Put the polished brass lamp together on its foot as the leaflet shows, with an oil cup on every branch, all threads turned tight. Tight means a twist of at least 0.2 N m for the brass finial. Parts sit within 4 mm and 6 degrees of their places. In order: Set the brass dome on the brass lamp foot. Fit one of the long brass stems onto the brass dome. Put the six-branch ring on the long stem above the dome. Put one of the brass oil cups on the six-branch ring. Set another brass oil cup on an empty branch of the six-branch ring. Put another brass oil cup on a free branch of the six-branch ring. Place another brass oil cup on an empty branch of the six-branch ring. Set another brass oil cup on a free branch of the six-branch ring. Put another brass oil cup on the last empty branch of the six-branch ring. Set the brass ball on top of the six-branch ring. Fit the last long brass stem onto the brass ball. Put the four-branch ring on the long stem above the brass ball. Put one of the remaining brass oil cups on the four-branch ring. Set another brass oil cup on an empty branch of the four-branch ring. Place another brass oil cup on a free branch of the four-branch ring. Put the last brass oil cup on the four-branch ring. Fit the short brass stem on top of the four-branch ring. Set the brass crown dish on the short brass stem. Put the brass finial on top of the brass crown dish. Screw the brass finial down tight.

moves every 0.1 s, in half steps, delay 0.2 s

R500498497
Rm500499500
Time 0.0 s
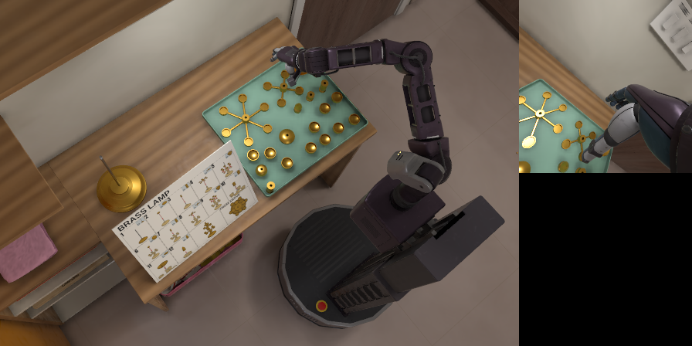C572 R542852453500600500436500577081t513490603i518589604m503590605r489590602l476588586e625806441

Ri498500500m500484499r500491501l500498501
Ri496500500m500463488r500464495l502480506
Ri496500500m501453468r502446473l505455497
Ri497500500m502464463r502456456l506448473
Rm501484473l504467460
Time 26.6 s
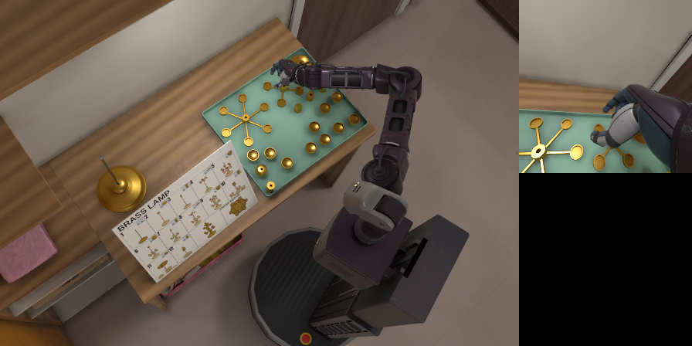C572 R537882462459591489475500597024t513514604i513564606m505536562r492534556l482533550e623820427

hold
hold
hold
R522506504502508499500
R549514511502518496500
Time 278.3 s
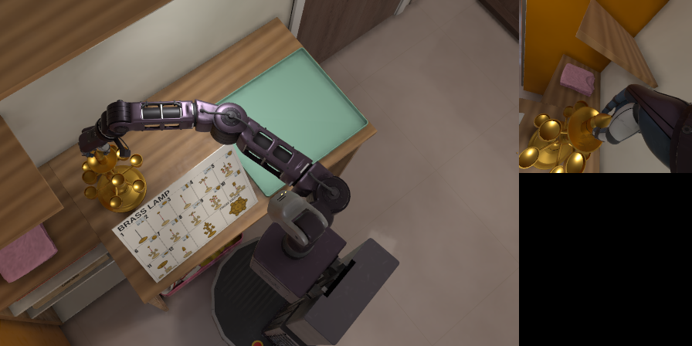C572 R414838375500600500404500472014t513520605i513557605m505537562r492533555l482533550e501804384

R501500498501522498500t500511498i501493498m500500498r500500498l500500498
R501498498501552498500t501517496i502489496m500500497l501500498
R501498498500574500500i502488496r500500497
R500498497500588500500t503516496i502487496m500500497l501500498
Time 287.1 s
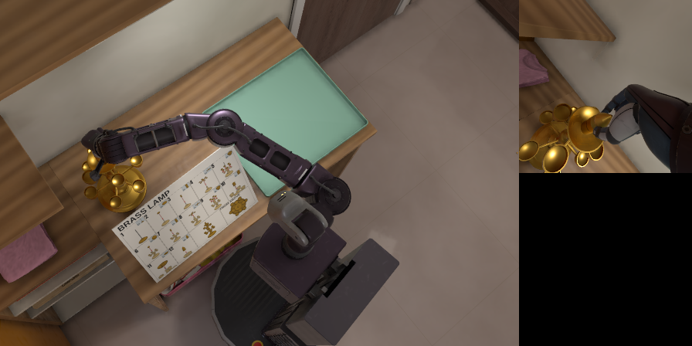C572 R414839376500600499426500567012t512522604i513554605m506537553r491534548l482534543e498795377

R501498498500478500500t501497500i501505500
R501500498500442500500t501497500
R501500498500416500500
R503500497498402499500m500500503r500500501l500500501e535514564
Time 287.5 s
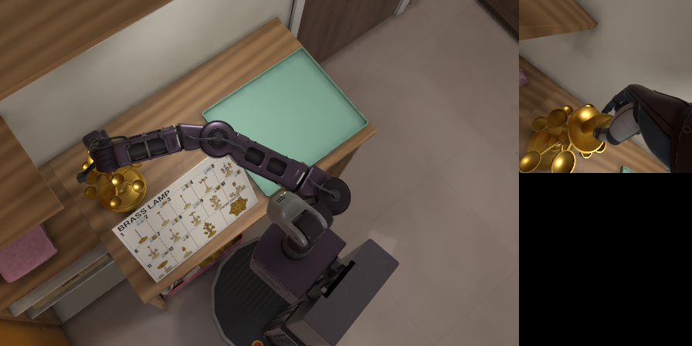C572 R414839375500600500433500574016t512519604i514558605m506537553r492533548l482533543e497796376

R503498497498396499500i499501500m500500505r499501504l500500503
R503498497500394500500t501505500i499497500m499500509r499501507l500499507
R500498497499396502500
R498500499499410502500i500496500r500500504
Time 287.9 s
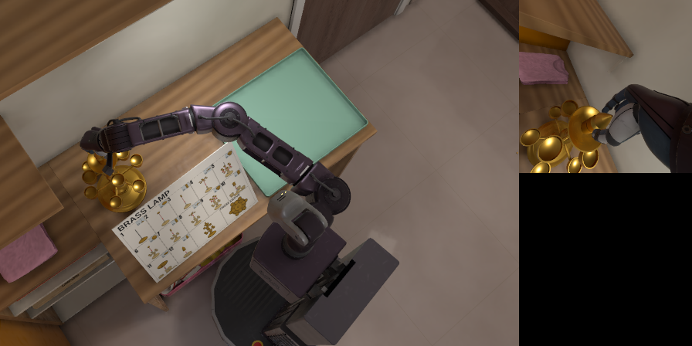C572 R414839375501600500401501514018t512518604i513560605m506536557r492534550l482533545e503801386

R498500496499434502500t500504500i500496500
R501500496499464502500t500499500i500496500e483498477
R501500496500492500500t500504499i500497499l501500499
R501498498501522498500t501510498i501493498m500500498r500500498l501501498
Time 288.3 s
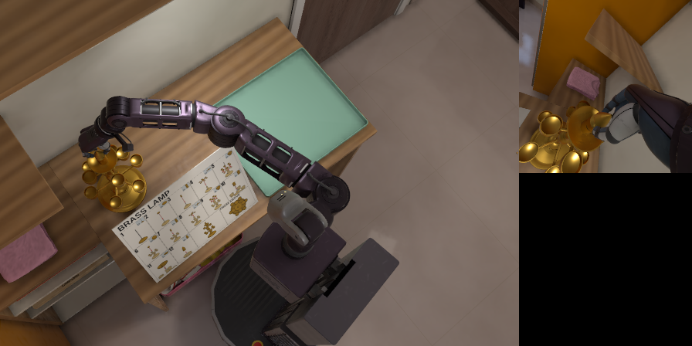C572 R414839375500600500409500459013t513521605i513557605m505536562r492534556l482532550e499804382

R501498498500552500500t501516496i502488496m500500497
R501498498502574501500r500500497l501500498
R501498498502588501500t502516495i501487496m500500497l500500498
R500498497500596500500t502515496r500500498
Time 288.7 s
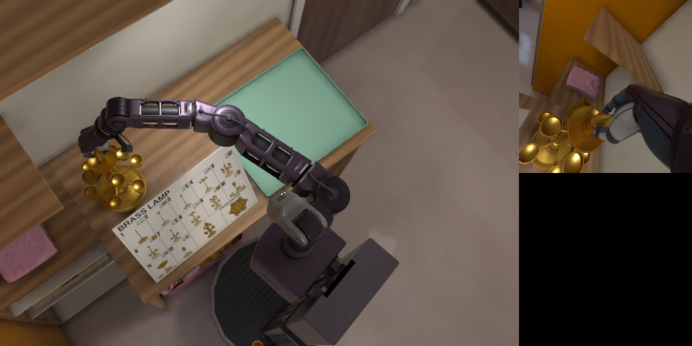C572 R414839375501600500402500481011t512523604i514556605m505536560r492534554l482533549e503801386

R500498497500600500500m500500497r500500498l500500498e480480465
R500498497500598500500r500500498
R500498497502596501500
R500498497502580501500t501508498i501493498
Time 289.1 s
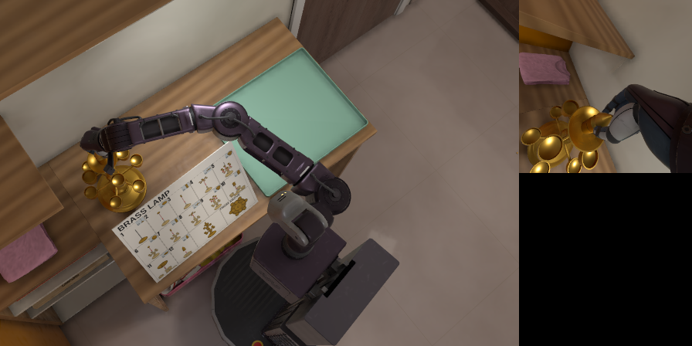C572 R414839375501600500408501539011t512523604i513556605m505536558r492534552l482533547e501797383

R500498497500554500500t500501500i500501500m500500501r500500501l500500501
R501498498500516500500t501498500i500503500
R501498498500478500500t501496500i500504500e513490522
R503500500500444500500i500503500
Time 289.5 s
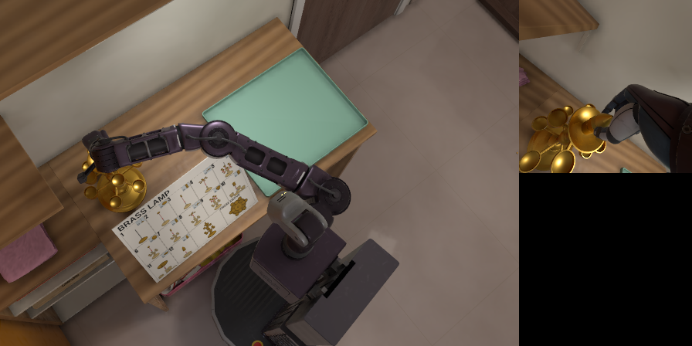C572 R414839375500600500442500581012t511522604i513556605m505536556r492533551l482533546e495797371

R503500500498416499500t501498500
R501500498498402499500t501498500m500500502r500500501l500500501
R501498498499396502500i500501500m500500503r500500502
R503498497499396502500t501506500i500497500m500500505r500500504l500500503
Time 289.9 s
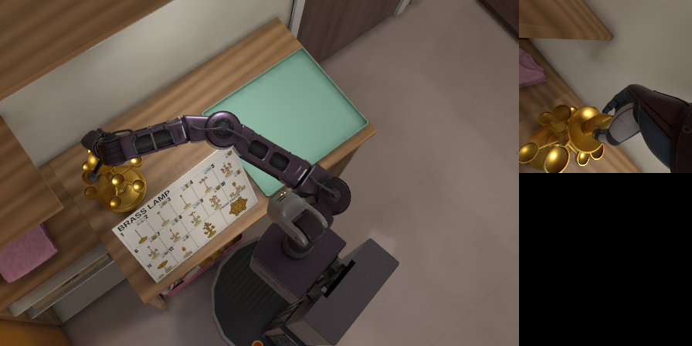C572 R414839375500600500418500557017t512518604i513560605m505536557r492534552l482533547e499796379

R501498498499396502500t500506500
R500500497499410502500
R500502494499434502500i500496500e476506469
R501500496500464500500t500499500
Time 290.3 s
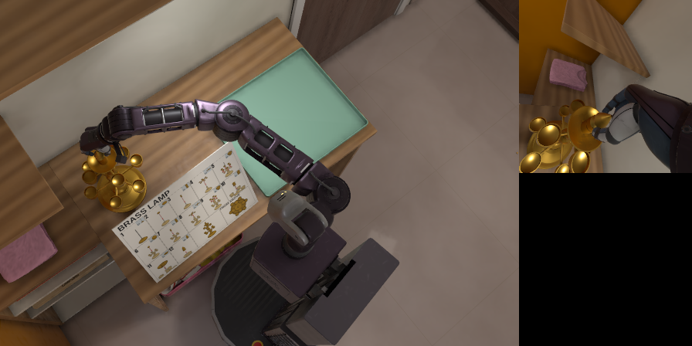C572 R414838376500600500401500486013t513521605i513558605m505536562r492533555l482533549e502803386

R500498497500494500500i500496500
R500498497500524500500t500505499i500498499
R501498498501550498500t501512497i501493498m500500498r500500498l500500499
R503500500501572498500t502518495i502488496m500500497l501500498
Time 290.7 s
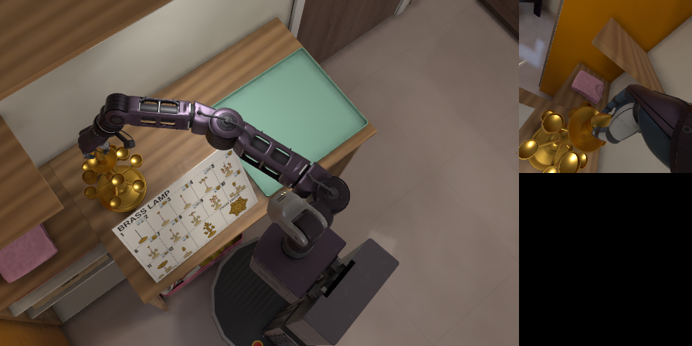C572 R414839375500600500409500458014t513520605i513556605m505536562r492533556l482533550e499804382

R501498498502588501500i502487496r500500497
R500498497502598501500m500500497l501500498
R500498497499600502500m500500497r500500498l500500498e480482467
R500498497499598502500r500500498l500500498
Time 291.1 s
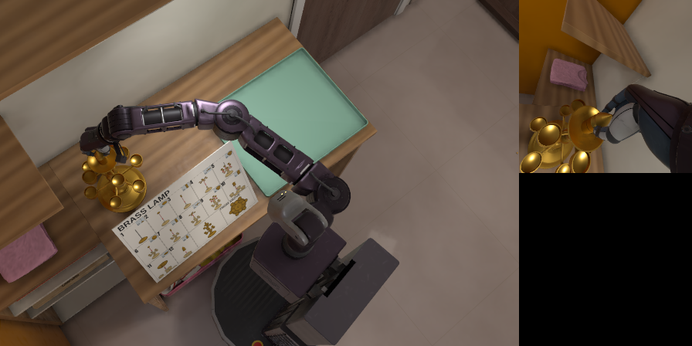C572 R414839375501600500400501504010t512523604i513556605m505536560r492533554l482533548e503799386

R500498497500594500500m500500497r500500498l500500498
R500498497503580500500t501508498i500493498m500500499r500500499l500500499
R500498497502554501500t500501500i500501500m500500501r500500501l500500501
R500498497500530500500t500498500i500503500
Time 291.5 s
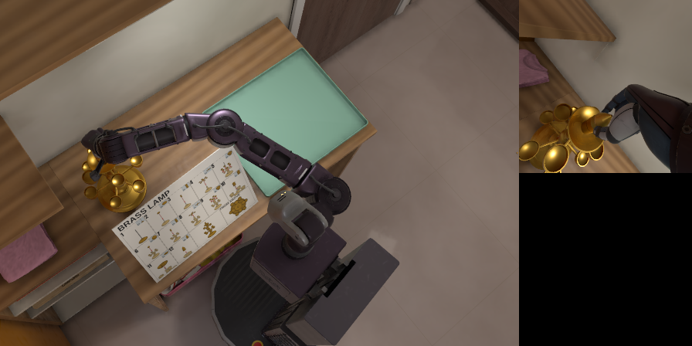C572 R414839375500600499426500567011t512523604i514555605m505536557r492533551l482533546e498796377

R501498498t502497500i501504500
Rt502498500m500500501
Ri500501500
Rt500498500m500500501r500500501l500500501
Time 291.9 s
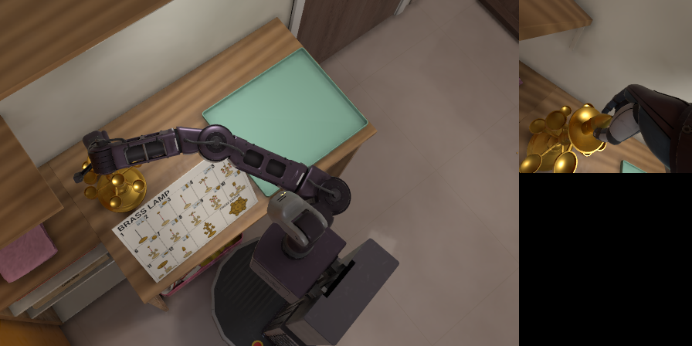C572 R414839375500600500446500584015t511520604i513558605m505536557r492533552l482533547e494797369

R503500497500496500500t500498500i499501500m500500503r500500502
R503500497500478500500m500500503l500500501
R501500498500454500500i499502501m500500503l500500501e523490546
R501500498500426500500r500500501l500500501
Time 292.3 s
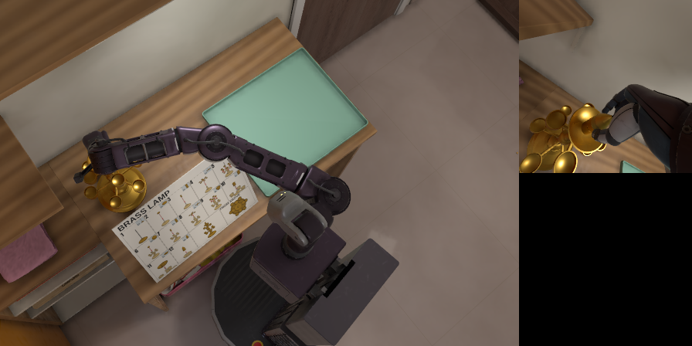C572 R414839375500600500444500583018t512518604i513560605m505536559r492533553l482533548e494797369

R503500500498408499500m500501502l500500501
R503500500498400499500l500500501
R501500498499396502500t500505500i500493500r499501501l500500501
R500498497499396502500
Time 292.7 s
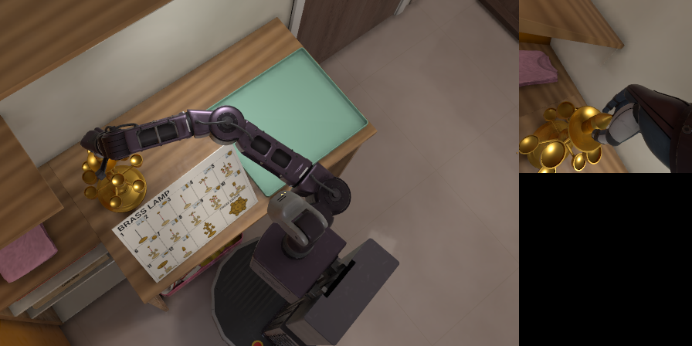C572 R414839375501600500409501541019t512517604i513562606m505536562r492533555l482533549e500797381

R500498497499400502500t500505500i500493500
R500500497499422502500t500505500i500497499e480516475
R501502496499450502500t500501500i500496499
R503498497500480500500t501506499i502491498m500500499r500500499
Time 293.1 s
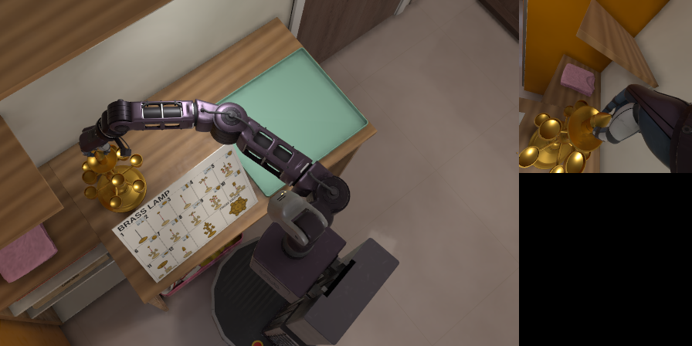C572 R414839375500600500404500471013t512521605i512557606m505537562r491534555l482533550e502804386

R503500497501506498500t501512496i502486496m500500497r500500497l501500498
R501498498503538500500t501511497
R501498498502564501500t500506498i501492498m500500497
R503498500500582500500t501507498i501492498m500500497r500500498l500500498e520462517
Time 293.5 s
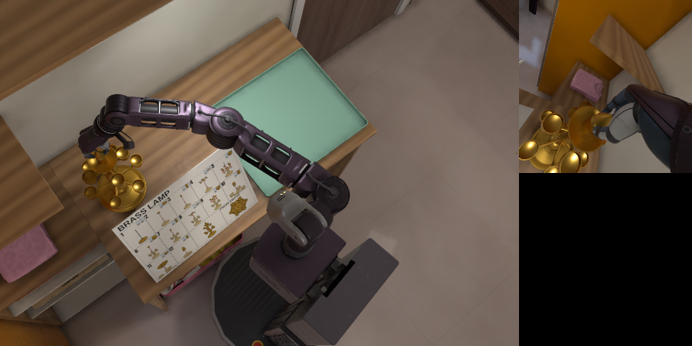C572 R414839375501600500405501468011t512522604i513555605m505537560r491534553l482533548e501804384

R503498497500592500500t501509498i501490498r500500498
R503498497500598500500t502510498i502489497m500500497r500500498l501500498e490468475
R500496497499598502500t502511497i502487496r500500498l501501498
R500496497500596503500t502512497i502485495m500500498r500500498
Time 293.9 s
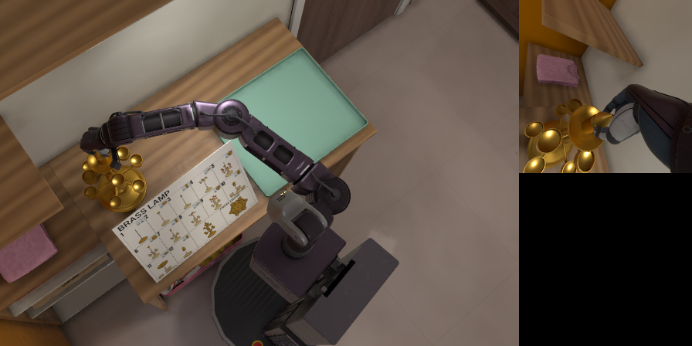C572 R414839375501600500405501530011t512523604i513555606m505537557r491534551l482533546e502797384

R501496496502590501500t502510498i501489497l500500499
R501496496500568500500t501504499i501497499m500500501r500500501l500499500
R501496496500538500500t500499500i500502500l500499501
R503496497500496500500t501497500i500504500
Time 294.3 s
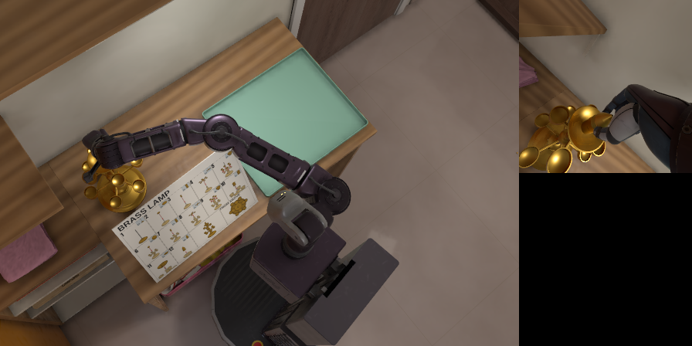C572 R414839375500600500439500579011t511522604i513554606m505537555r492534550l482534545e496796372

R501498498501460498500t501496500i500505500
R503500500500430500500t501495500i500506500m500500502r500500502l500500501
R501500498498408499500t501498500i500504500l500500503
R501500498498398499500m500500504
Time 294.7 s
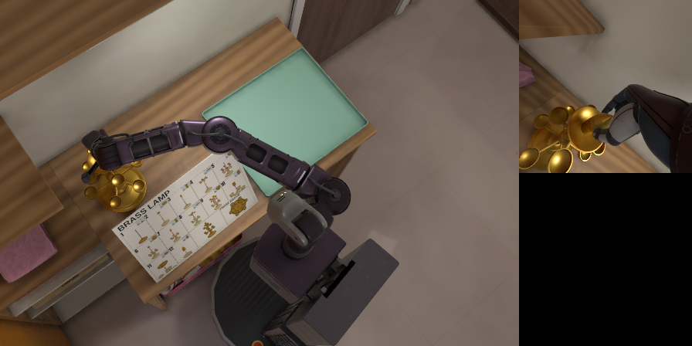C572 R414839375500600500428500570017t511519604i513559606m505537556r492534551l482533546e497796374

R501498498499396502500t501506500i500494499m500500505r500500503l501500503e522526542
R501498498499396502500i500494500r500500503
R501498498499400502500m500500502
R500500497499422502500t500504500l500500501
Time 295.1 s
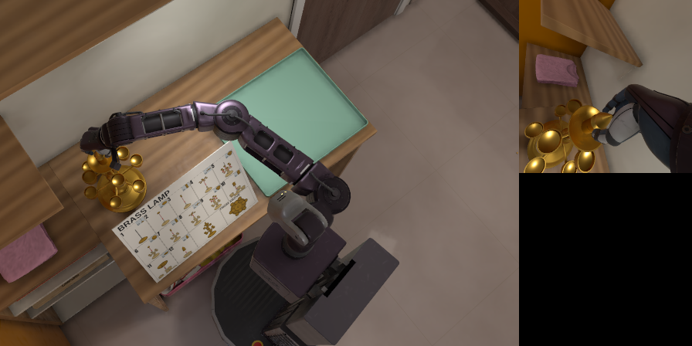C572 R414839375501600501400501505016t512519604i513559605m505537561r492533554l482533549e503800386

R500502494499448502500t500501500i500500499
R501500496500480500500t500504499i501493498
R501500496500508500500t501510497i502488497m500500497r500500498l500500498
R501498498500538500500t501515496i502484496e519484527
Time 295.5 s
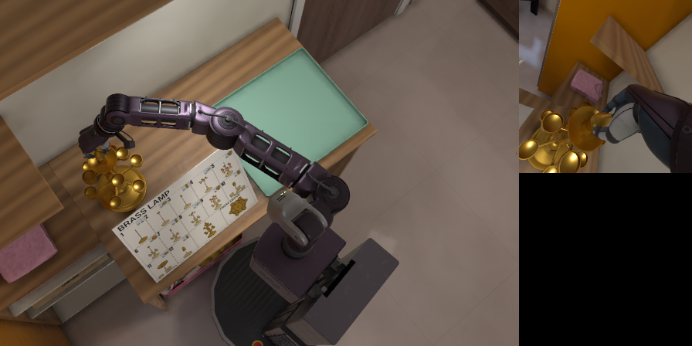C572 R414839375500600500410500457013t513522605i513558605m505537562r492534556l482533550e500805383

R501498498500564500500t501510498i501490498r500500497l501500498
R503498497501582498500t502508498i500493498m500500497l501500498
R503498497500592500500t502510498i501491498r500500498
R501500498500598500500t502511497i501488497m500500497r500500498l500500498
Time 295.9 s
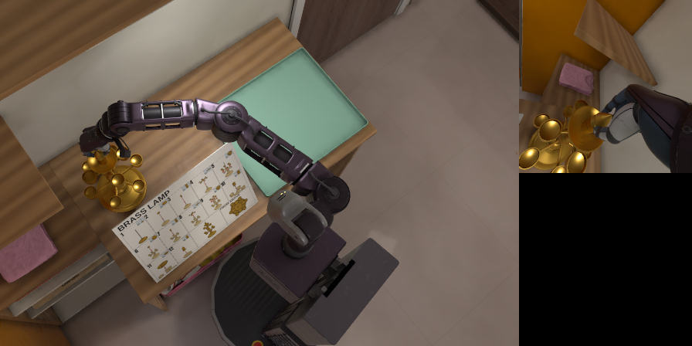C572 R414839375500600500401500488011t512523604i513556605m506537559r492534553l482533548e502802386

R500500497500598500500t503512497i502487496m500500497r500500498l500500498e475482455
R500498497502596501500t503513496i502485495r500500498
R500498497502590501500t502510497i502489497
R500498497502566501500t500504499i500497499m500500501r500500501
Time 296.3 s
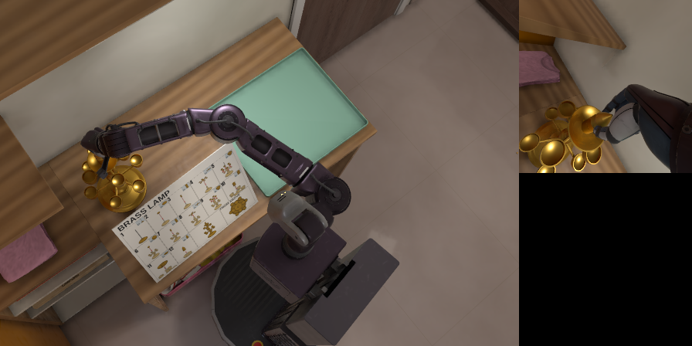C572 R414839375500600500421500561011t513523604i513555605m506537555r492533550l482533546e499796379

R500498497500538500500t499500500i500502500l500500501
R501498498500498500500t501498500i500504500
R501498498500460500500t502497500i500505500
R503500500500428500500t501497500
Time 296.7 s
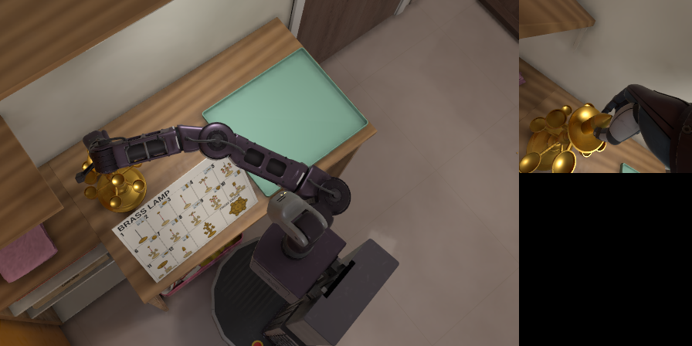C572 R414839375500600500443500582014t511521604i513557605m506537556r492533551l482533546e495796370

R503500500498406499500
R503498497498396499500t500499500i500501500m500500503r500500501l500500501e537518561
R501498496499396502500t500505500i499496500m500500506r500500504l500500504
R501498496499396502500
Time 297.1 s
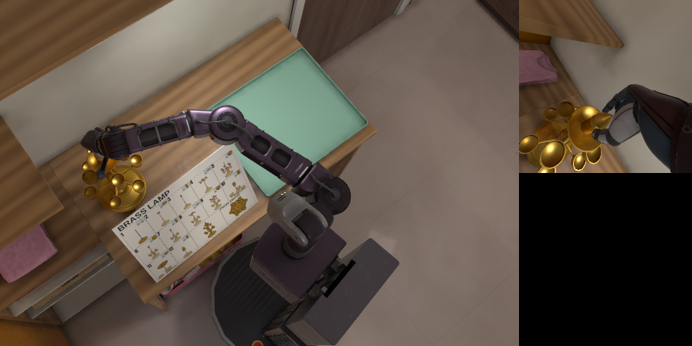C572 R414839376501600500409501541019t512518604i513561605m506537556r492533551l482533546e500797382

R498500499499400502500
R498500499499422502500t500504500i501500500
R501500496499448502500t500499500i500499500e479502472
R501500496500474500500t501506499i501494499r500501499l500500499
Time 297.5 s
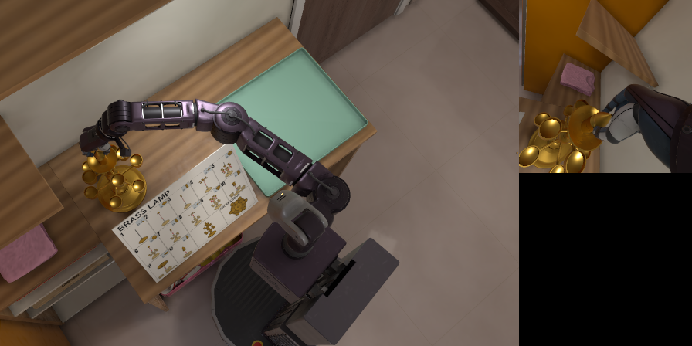C572 R414839376500600500404500471013t512522604i512558605m506537562r492533555l482533550e502804386

R500498497500490500500t501511497i501488497m500500497r500500498l500500498
Rt501515496i502485496r500500497l501500498
Ri502487496l501500498
Rt501515496i502486496m500500497r500500498l501501498
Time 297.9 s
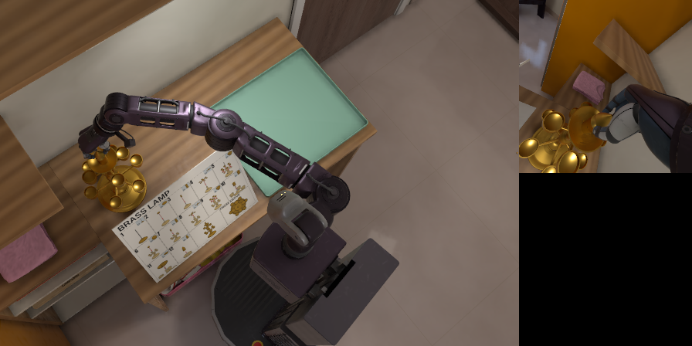C572 R414839375500600500411500455011t513523604i513556605m506537561r492534554l482533549e499804381

R501498498502504501500r500500498
R501498498502510501500m500500497r500500498l500500498
R501498498500528500500i502487496m500500497r500500498l500500498
R501498498500552500500
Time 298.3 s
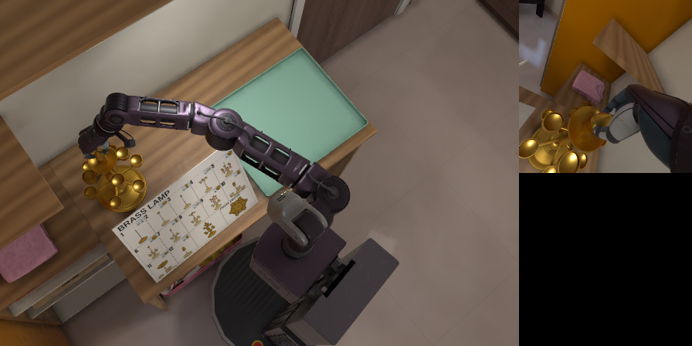C572 R414839375500600500409500458011t512523604i513556605m506537557r492533551l483534546e500804382

R501498498500574500500t502513496i502489497m500500498r500500498l500500498e520464523
R503498497500588500500t502511497i502490498m500500498
R501498498500596500500t502513496i501489497m500501498r500501498l500501498
R500498497500600500500t502514496i501487496e479482463
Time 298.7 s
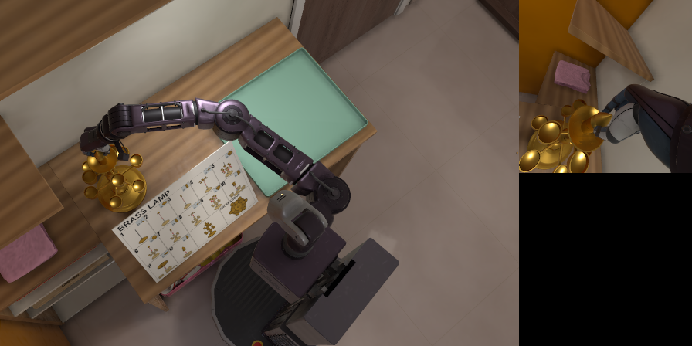C572 R414839375500600500400500504011t512523604i513556605m506537554r492533549l482534544e503798386

R500498497500598500500i501486496
R500498497499594502500t502513496i502488496r499501499
R500498497502578501500t501507499i501494499
R500498497502554501500t500501500i500501500r500500501
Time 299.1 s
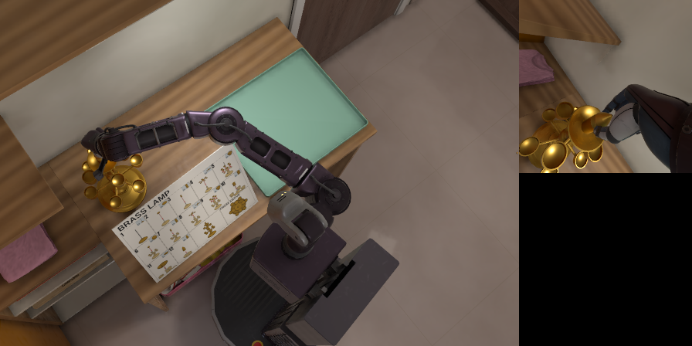C572 R414839375500600499426501567011t512523604i512556605m506538553r492534547l482535543e498795377

R501498498500518500500t501499500i500503500r501499501
R501498498500478500500t502497500i500505500
R501500498500442500500t502497500
R501500498498416499500
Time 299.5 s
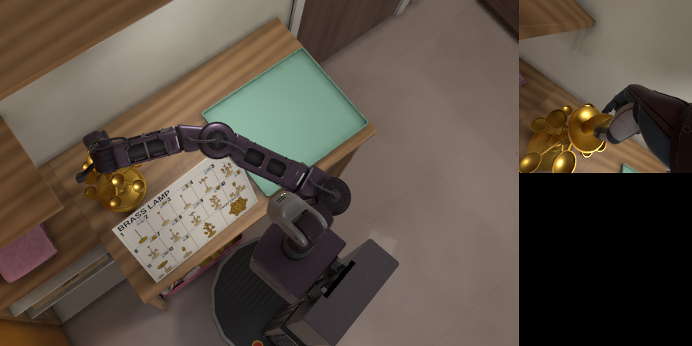C572 R414839375500600500441500581015t511521605i513558605m506538553r492534548l482535543e495796371

R503500497498402499500t500498500m500499502r500500501l500499501
R503500497500396500500m500499506r499500503l501498502
R500498497499396502500t500506500i500496500m499499510r499500507l500498507
R500498497497396500500t500506500
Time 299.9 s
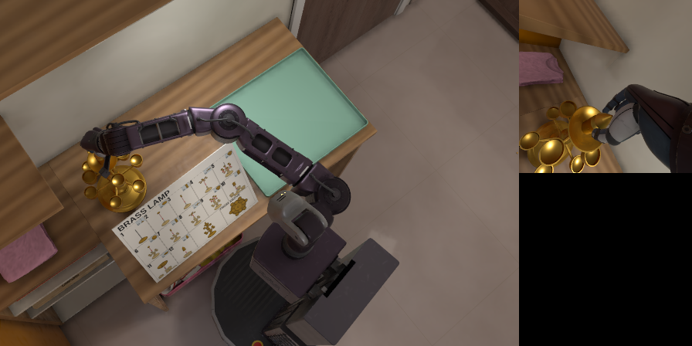C572 R414839375501600501403501523019t512518605i513561605m506537555r492534549l482534544e502799385

R500498497499410502500i500495500
R498500496499434502500t500500499i500495500m500500501
R498500496500464500500i500495500e482496472
R501500496500494500500t500507499i500496499
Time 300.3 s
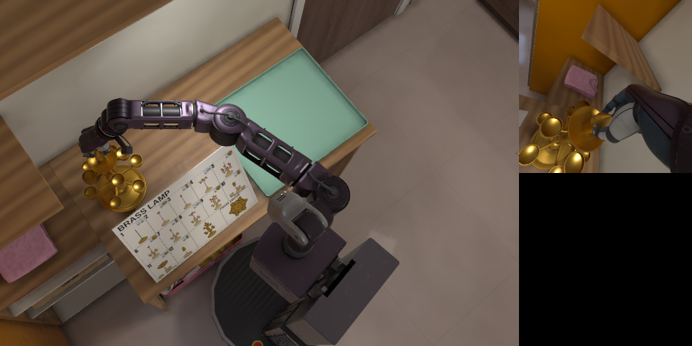C572 R414839375500600500408500462013t513521605i513557606m505537563r492534555l482532550e500805383

R501500498502524501500t501514497i501492497m500500498r500500498l501501498
R503500500500552500500t502519495i502488496m500500497
R501498498500574500500r500500497e523468522
R500500497500588500500i502486496m500500497l500500498
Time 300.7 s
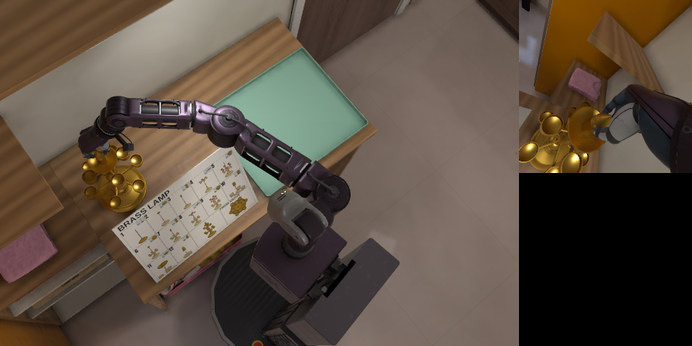C572 R414839375500600500403500474011t512523604i513556605m505537561r492534554l482533548e501803385

R500498497500596500500t502515496m500500497r500500498
R498498496500598500500r500500498l500500498e477486465
R500498497500596500500m500500497r500500498l500500498
R500500497500594500500
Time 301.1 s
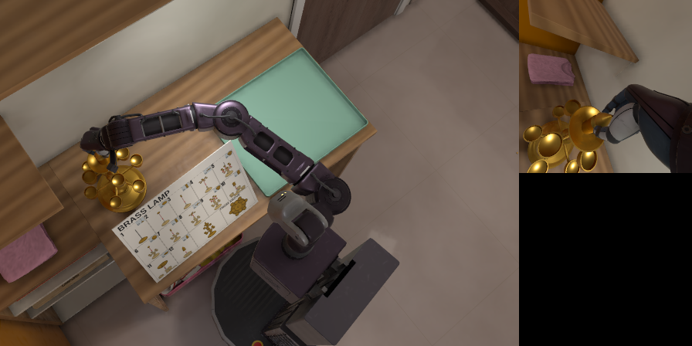C572 R414839375501600500405501531011t512523604i513556605m505537558r492534552l482533547e503797385

R500498497502580501500t501508498i501493498m500500499
R500498497502554501500t500501500i500501500m500500502r500500501l500500501
R500498497500518500500t501498500i500503500m500500502e491496477
R501500498501478498500t501496500i500504500
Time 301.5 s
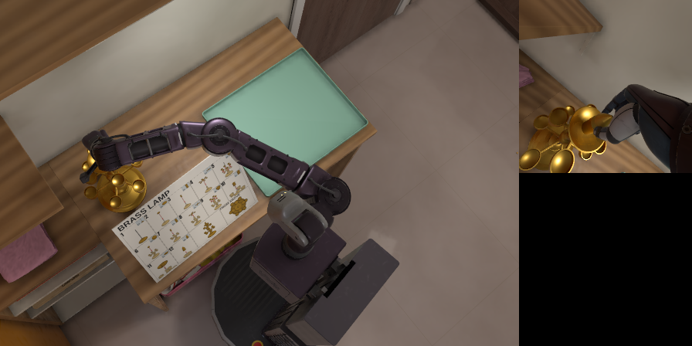C572 R414839375499600500442500581012t511522604i513556605m505537556r492534550l482533545e495797371

R501500498501442498500i500504500
R503500500498416499500
R503500500497402500500i500501500
R501498498497396500500t501499500m500500502r500500502l500500501e531522553
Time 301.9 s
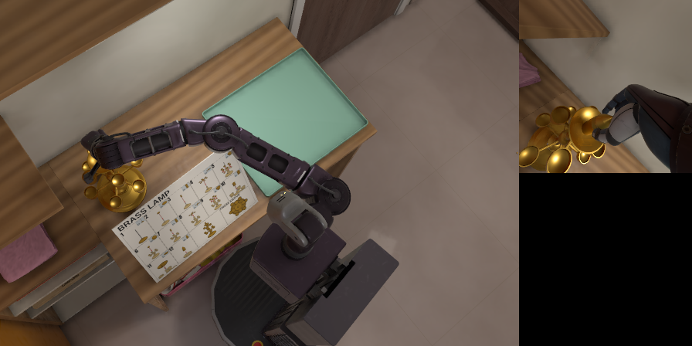C572 R414839375501600500418500557018t512518604i513561605m505537557r492534551l482533546e499796379

R501498496499396502500t501506500i500495500m500500505r500500504l501499504
R500498497499396502500t501505500r500500504
R500500497499410502500t500505500
R500500497499434502500t500499500i500495500
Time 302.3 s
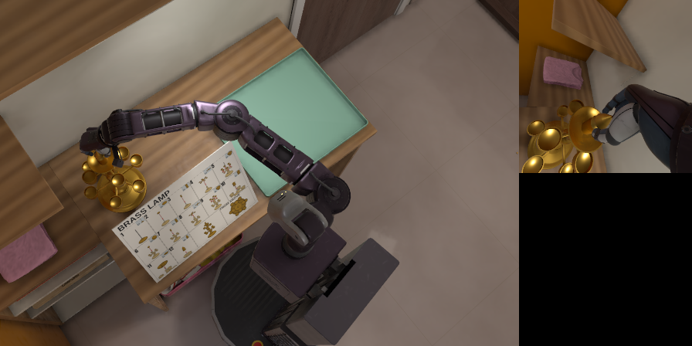C572 R414839375501600500400501496015t513520604i513559605m505536560r492534554l482533549e503800386

R500500497500464500500t500504499e484496473
R500500497500494500500t500510498i501491498m500500498r500500498l500501499
R501498498502524501500t501517496i502487496m500500497l500500498
R503498500500550500500t501515496i502490496r500500497
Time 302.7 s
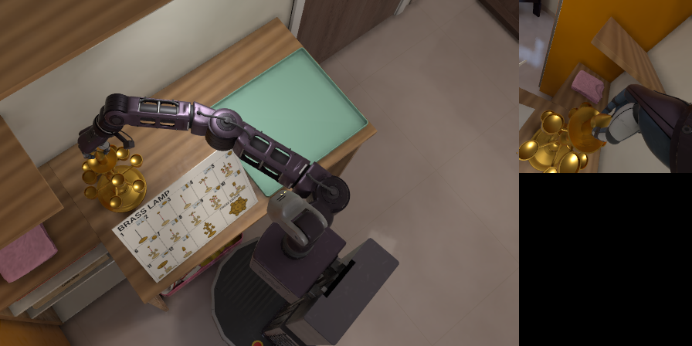C572 R414839375500600499410500457013t513520605i513555606m505537562r492534555l482532550e499804382

R501498498501572498500t501512497i501493497m500500497l501500498
R500500497501588498500t501512497i501490497r500500498l501500498
R500498497500596500500t501513497i501488497m500500497r500500498
R500498497500600503500t502514496i502487496r500500498l500500498e482484469
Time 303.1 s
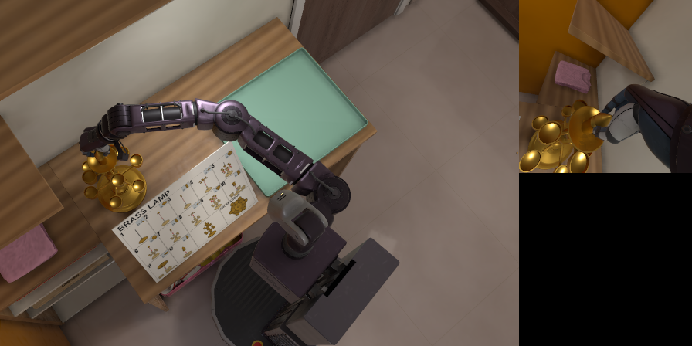C572 R414839375501600500400501504011t513522604i513556605m505537558r492534552l483533547e503799386

R500498497502598501500m500500497r500500498l500500498
R500498497500594500500r500500498
R500498497500578500500t501507498i500494498m500500499r500500499
R501498496500554500500t500501500i499500500m500500502r500500501l500500501
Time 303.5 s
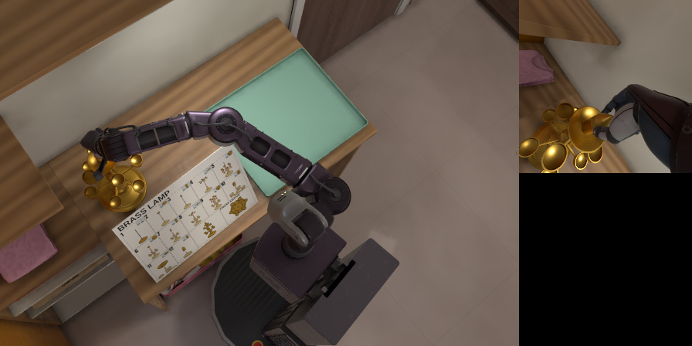C572 R414839375500600500421500561011t512522604i514555605m505537555r492533550l483533545e500796380

R503498497500530500500t501498500i500503500m500500502
Rt501496500i500504500
Rt501496500i500504500
Rr500500501
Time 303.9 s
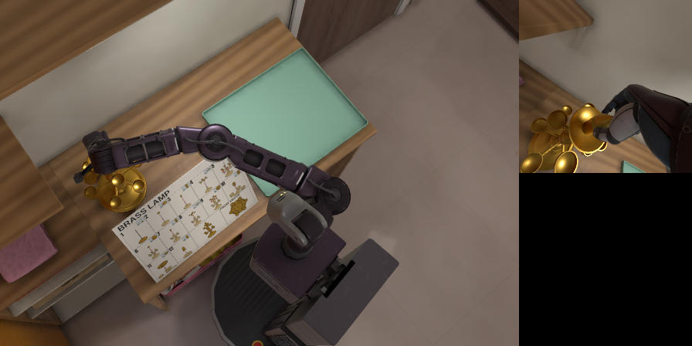C572 R414839375500600500446500584014t512520605i513557605m506537556r492533551l482533546e494797369

Rm500500503r500500502l500500501
R500500497500496500500i500501500m500500504r500501503
R500500497500478500500m500500504l500500501
R501500498500454500500r500500502l500500501e523490546
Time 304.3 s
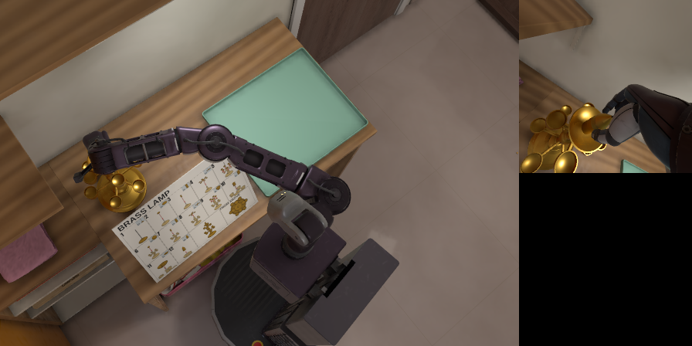C572 R414839375500600500446500584019t512517604i513561605m505537558r492533552l482533547e494797369

R501500498500428500500m500500503l500500501
R501500498500408500500l500500501
R501500498500398500500m500500502l500500502
R501500498500398500500t500505500i500496500r499500501
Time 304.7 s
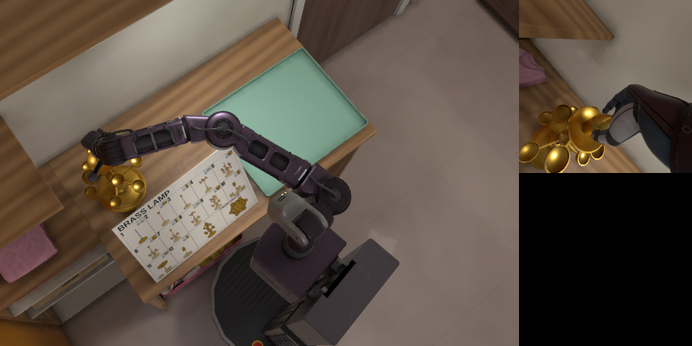C572 R414839375500600500418500557019t512517604i513561605m505536561r492534554l482533548e498796377

R501500498497398500500
R501500498497400500500t500505500i500496500
R501500498499420502500t500505500i500496500e478516473
R501500496500448503500t500502500i500496500
